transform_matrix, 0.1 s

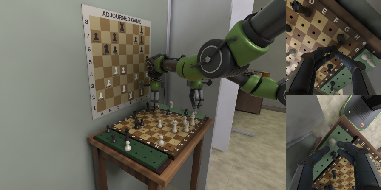R 482 -231 49, -9 7 -99, -67 73 12, 17, tips 0 -18 146, 12 17 147, -12 17 147. L 660 -114 38, -3 11 -99, 46 -88 -11, 3, tips 0 11 145, 12 -11 147, -12 -9 146. Base. Camera 263 560 327, 55 -79 -28, -82 -57 0
right matrix: -0.736 -0.670 -0.093 0.482 -0.677 0.733 0.071 -0.231 0.021 0.115 -0.993 0.049; gripper: 0.017; thumb: 0.000 -0.018 0.146; index: 0.012 0.017 0.147; middle: -0.012 0.017 0.147
left matrix: 0.887 0.460 -0.035 0.660 0.461 -0.881 0.106 -0.114 0.018 -0.110 -0.994 0.038; gripper: 0.003; thumb: 0.000 0.011 0.145; index: 0.012 -0.011 0.147; middle: -0.012 -0.009 0.146
base: 0.000 0.000 0.000

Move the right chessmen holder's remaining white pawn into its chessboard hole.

right matrix: -0.736 -0.670 -0.093 0.482 -0.677 0.733 0.071 -0.230 0.020 0.116 -0.993 0.049; index: 0.012 0.016 0.147
left matrix: 0.887 0.460 -0.035 0.660 0.461 -0.881 0.105 -0.112 0.018 -0.109 -0.994 0.038; gripper: 0.002; thumb: 0.000 0.010 0.145; index: 0.012 -0.010 0.146; middle: -0.012 -0.008 0.146
